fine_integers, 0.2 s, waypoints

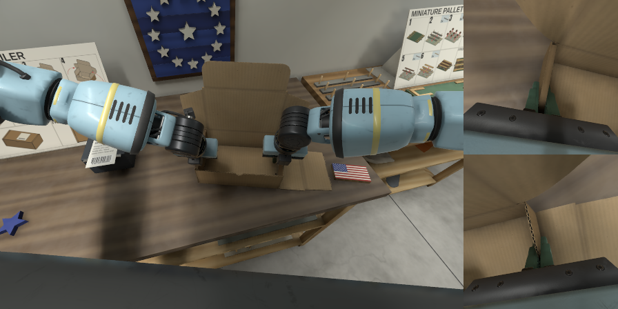R 548 -113 21, 29 -1 -96, -2 -100 0, 2. L 541 121 36, 47 0 -88, 0 -100 0, 9. Base. Head 4 53. Camera 179 5 513, 61 4 -79, 7 -100 0
54754,-11291,2079,31045,-243,4585,222,54103,12130,3582,-30460,61,-7690,895,0,0,0,715,9191

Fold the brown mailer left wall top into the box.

54628,-11350,1079,31080,-216,3980,0,54120,12327,1022,-30620,4,-7191,0,1,-32,-10,736,9183
